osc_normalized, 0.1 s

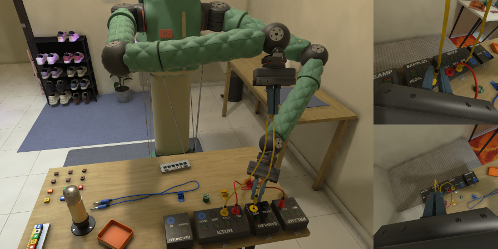R 904 200 445, 53 -9 -85, -17 -99 0, 3. L 938 192 104, 67 -46 -59, -57 -82 0, 13. Base. Camera 1482 -157 817, -82 14 -56, 17 99 1

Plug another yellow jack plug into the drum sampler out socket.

[0.000, 0.000, 0.000, 0.000, 0.000, 0.000, 1.00, 0.004, -0.002, -0.001, 0.000, 0.000, 0.000, 1.00, 0.000, 0.000, 0.000]
